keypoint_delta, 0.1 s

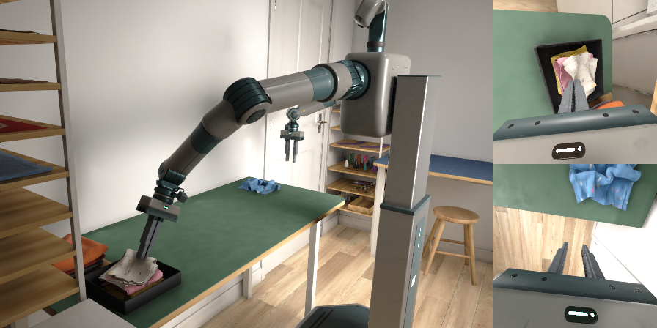R 264 487 2122, 0 100 0, -80 0 59, 35. L -293 533 1029, -29 87 -39, -53 -49 -70, 4. Base. Camera 1396, 1 24 97, 100 -2 0

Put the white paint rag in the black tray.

R500500500500500500500500500 L506511506496497496500501503 B500500500
